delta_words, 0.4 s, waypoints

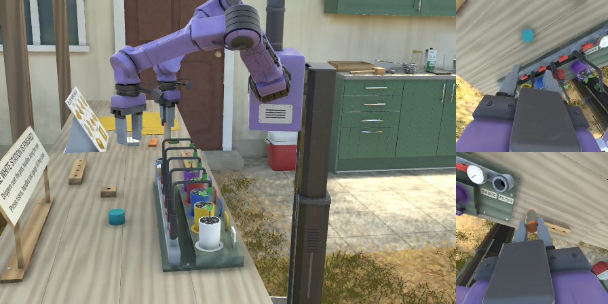R -210 418 1789, 1 100 1, -66 0 75, 24. L -270 367 1381, 0 100 0, 52 0 86, 51. Base. Camera 626, 1 28 96, 100 -2 0

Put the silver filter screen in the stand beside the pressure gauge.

R left 13 down 6 near 98 ccw 14 close 3 L right 0 B500500500
